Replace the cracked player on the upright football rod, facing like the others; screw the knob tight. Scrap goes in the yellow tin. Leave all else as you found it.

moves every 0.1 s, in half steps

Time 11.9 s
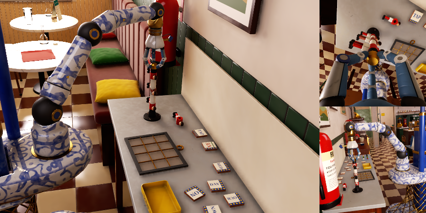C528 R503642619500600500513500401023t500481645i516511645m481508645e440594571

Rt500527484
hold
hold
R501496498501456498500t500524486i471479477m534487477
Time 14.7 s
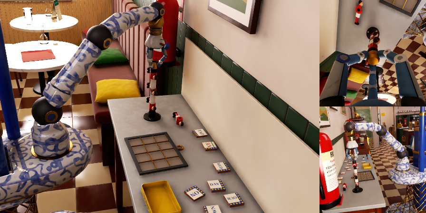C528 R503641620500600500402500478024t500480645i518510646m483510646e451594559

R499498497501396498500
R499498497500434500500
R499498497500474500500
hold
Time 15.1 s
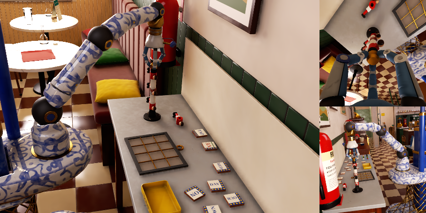C528 R503641620500600500419500441024t500480645i518510646m483510646e452594558

hold
Rt500514493i481488489m519492490
R501498496500506500500t500505498i493496497m507497497
R501500496500516500500t500499500i501500500m499500500
R501500498500528500500t500499500i501501500m499501500
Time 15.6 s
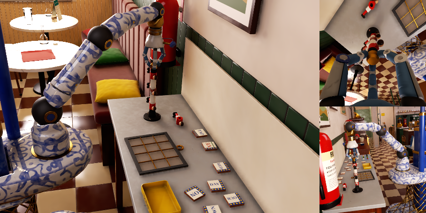C528 R503641619500600500417500445026t500479646i518510646m481510646e452594558

R501500498500554500500t500499500i502501500m499501500
R501500498499580502500t500499500i502501500m499501500
R500500500499600502500t500494500i505503500m495502500
R500500500500610500500i505504500m494503500
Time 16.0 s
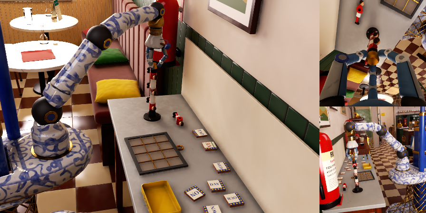C528 R503641619500600500400500494032t500476646i521511646m479512646e451594559

R500498500500612500500t500495500
R498498499500612500500
R500500500500614500500m499501500
R500500500500612500500
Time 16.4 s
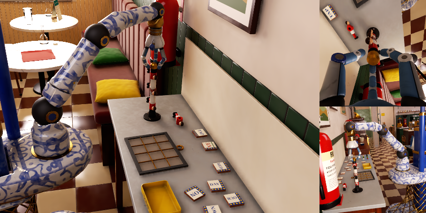C528 R503641619500600500427500568042t500471646i525514646m474515646e448593561

R500500500499612502500t500499500
R500500500499614502500
R500500500500614500500
R500498500500612500500
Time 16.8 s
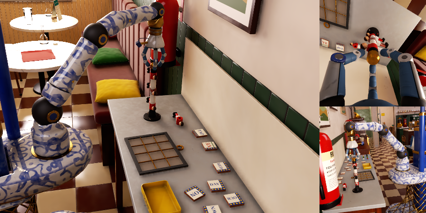C528 R503642619500600500499500600043t500471646i525515646m474515646e447593563

R500498500502612501500
R500500500502612501500
R498500499500614500500
R500500500499614502500
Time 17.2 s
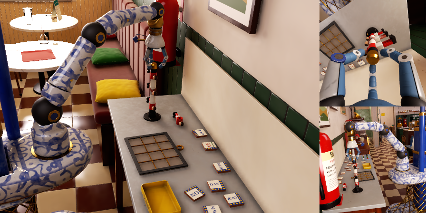C528 R503641619500600500572500569043t500470646i525515646m474515646e445593564

R500500500500612500500
R500500500500612500500
R498498499500614500500e487500515
R500498500500614500500
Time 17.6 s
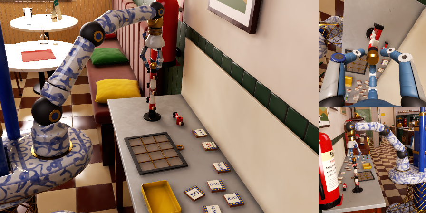C528 R503641619500600500600500495043t500470646i525515646m474515646e443593567

R500500500500612500500
R500500500500612500500
R500500500502612501500
R500498500500614500500
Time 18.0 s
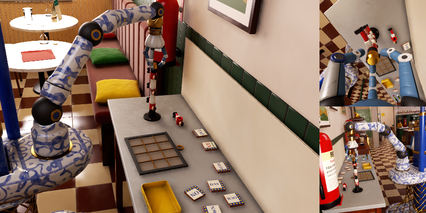C528 R503642619500600500565500424043t500470646i525515646m474515646e441593569

R500498500500614500500
R500500500500606500500
R500500500500568500500
hold
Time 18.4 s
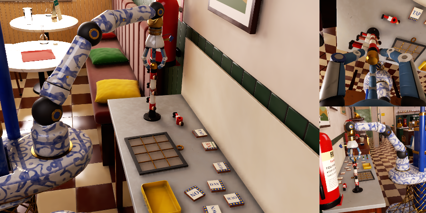C528 R503641619500600500501500400043t500470646i525515646m474515646e440594571

R500500500500504500500
hold
Rt500502500i499499500m502499500
Rt500507500i494496500m507496500
R500498500500498500500t500504500i498499500m502499500
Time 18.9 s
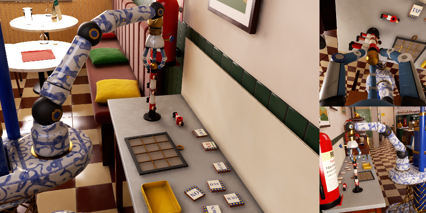C528 R503641619500600500499500400039t500473646i524514646m476514646e440594571

Rt500504499i494496498m506496498
R500500500500498500500t500501500i499500500m502499500
R500500500500496500500t500503501i497498501m504498501
R500500500500490500500m498501501
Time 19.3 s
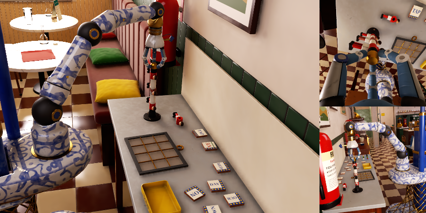C528 R503641619500600500501500400031t500476646i520512646m480512646e440594571

R500500500500468500500t500504500i497498500
R500500500500444500500i496498498m505497498
R500500500500420500500t500506497i492495496m511494496
R498500499500402500500t500506497i492494496
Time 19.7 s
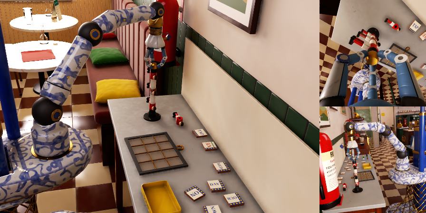C528 R503642619500600500537500407027t500479647i518511646m481511646e441594570

R498498499501394498500t500508496i491493495m511494495
R500498500501392498500t500509496i489492494m512493495
R500498500500392500500t500511495i487491493m513492493
R498498499500392500500t500512495i485490492m515491492
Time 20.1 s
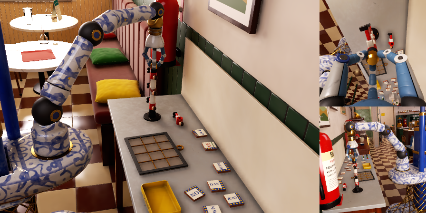C528 R503642619500600500591500459026t500479646i518510646m482510646e442593568

R498498499500390500500t500514494i483489491m517490491
R499498497500392500500t500515493i482489490m518489490
R501498498500392500500
R501498498500392500500
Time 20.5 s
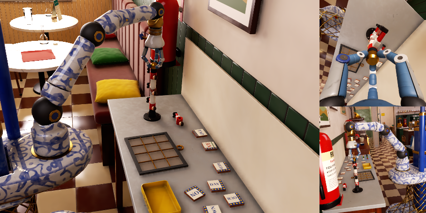C528 R503642620500600500594500535025t500479646i518510646m483510646e444593566

R499498497500394500500
R499498497500394500500
R501498498501392498500
R501498498501392498500
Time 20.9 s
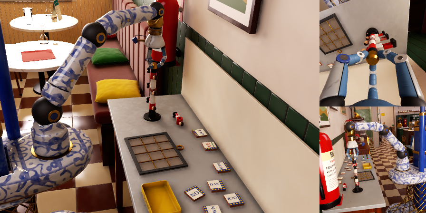C528 R503641620500600500542500591025t500479646i518510646m483510646e445593564

R502498497500392500500
R502498497498392499500
R501498498500392500500
R501498498500392500500
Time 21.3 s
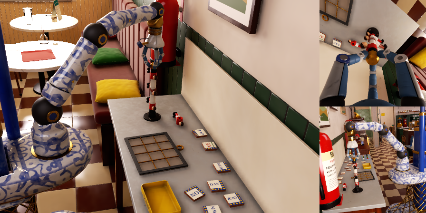C528 R503641619500600500467500594025t500480646i518510646m483511646e447593562

R503498499501392498500
R503498499501392498500i483488490m517488490
R503498499501392498500
R503498499500392500500
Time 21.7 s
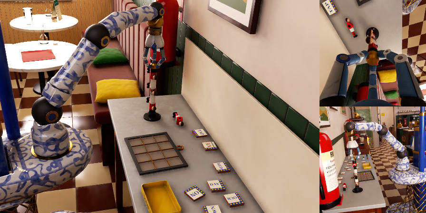C528 R503641619500600500410500544025t500480646i518510646m483511646e449593560

R503498499501392498500
R503498499501392498500
R501498498501392498500
R503498499500398500500
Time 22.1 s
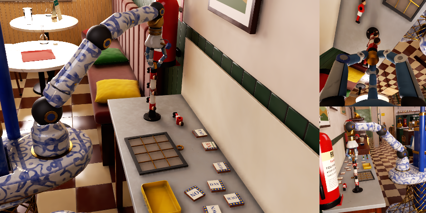C528 R503641619500600500405500468025t500480646i517510646m482510646e451594558

R502498501500434500500
hold
R500498500t500513494i484488490m518487489
hold
Rt500510495i488491493m514490492
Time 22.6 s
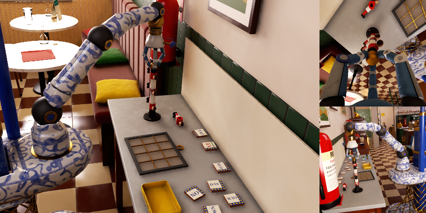C528 R503641619500600500419500442025t500480646i517510646m482510646e452594558

Rt500504499i496497498m505497498
R500498500500504500500t500499500i500501500m500501500
R500498500500514500500t500499500i501501500m499501500
R500500500500528500500t500498500i502501500m499501500
R500500500500554500500t500498500i502501500m498500500
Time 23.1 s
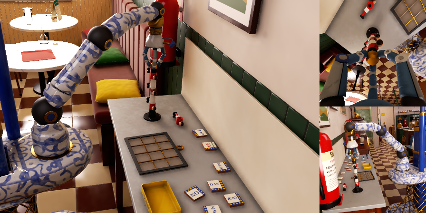C528 R503641619500600500413500450029t500478646i519511646m480512646e452594558

R500500500500578500500t500495500i505503500m495502500
R500500500500598500500t500495500i505503500m494502500
R499498502500608500500t500495500m494502499
R500498500500612500500m498501500
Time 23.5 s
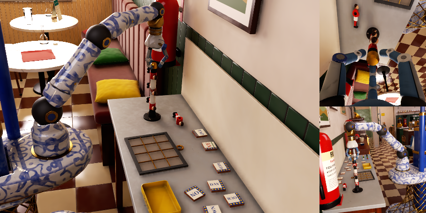C528 R503641619500600500401500514040t500472646i524514646m475514646e450593559

R500500500500612500500i502501500
R500500500499614502500
R500500500499612502500
R500500500500612500500
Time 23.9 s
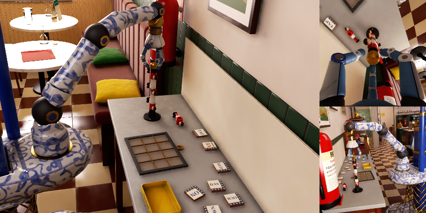C528 R503641619500600500442500581043t500471646i526515646m474515646e448593562

R500498500500614500500
R500498500500614500500
R500500500502612501500
R498500499502612501500
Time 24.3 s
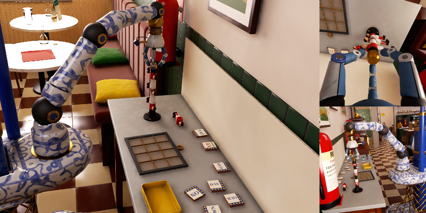C528 R503641619500600500519500598043t500471646i526515646m474515646e446593563

R500500500500614500500
R500500500499614502500
R500500500499612502500
R500498500500612500500
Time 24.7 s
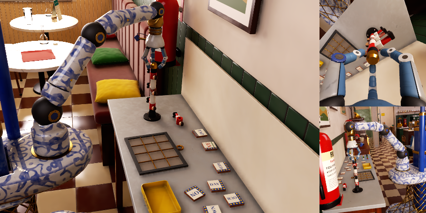C528 R503641619500600500585500553043t500471646i526515646m474515646e445593565

R500500500500614500500
R500500500500614500500
R500500500500612500500e487500515
R500498500500612500500
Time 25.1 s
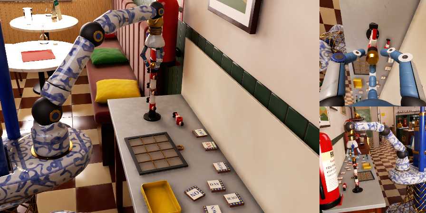C528 R503641619500600500597500475043t500471646i526515646m474515646e443593568

R500498500500614500500
R500500500500612500500
R500500500500612500500
R498500499500614500500
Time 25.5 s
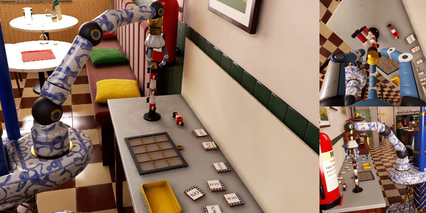C528 R503641619500600500548500412043t500471646i526515646m474515646e441594570

R500500500500606500500
R500500500500568500500
hold
hold
